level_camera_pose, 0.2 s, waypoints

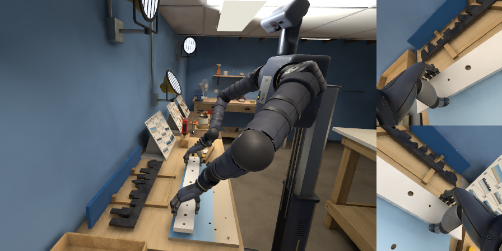R 52 555 1107, 0 100 0, -100 0 10, 67, tips 15 5 125, 20 87 125, 4 87 125, -13 87 121, -27 84 109. L 12 555 688, 0 100 0, 100 0 -9, 67, tips 15 -6 124, 21 -88 125, 4 -89 125, -13 -89 122, -28 -85 109. Base. Camera 614, 1 27 96, 100 -4 0
R513639527500600500400500510067t500500500i500500500m500500500r500500500l500500500 L503639422500600500600500491067t500500500i500500500m500500500r500500500l500500500 B500500500

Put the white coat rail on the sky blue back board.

R524639526500600500400500510052t501529497i500484499m500490499r500496500 L514639421500600500600500491053t502470496i500516499m500509499r501504500
